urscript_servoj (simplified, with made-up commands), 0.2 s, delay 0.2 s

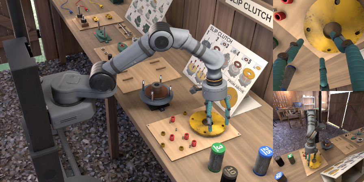R joints 31 -6 44 81 -26 57 -33, 605 -318 54, 5 -18 -98, 1 98 -18, 82. Torso joints 748. Base. Camera -142 -1132 1027, 33 72 -60, 91 -42 -1
servoj([0.5456, -0.1101, 0.7711, 1.4086, -0.4531, 0.9921, -0.5821])
rq_move(91)
set_torso([0.748])
set_base([0.000, 0.000, 0.0000])

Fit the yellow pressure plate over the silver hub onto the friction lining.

servoj([0.6044, -0.0779, 0.9639, 1.0986, -0.3519, 1.2557, -0.8689])
rq_move(92)
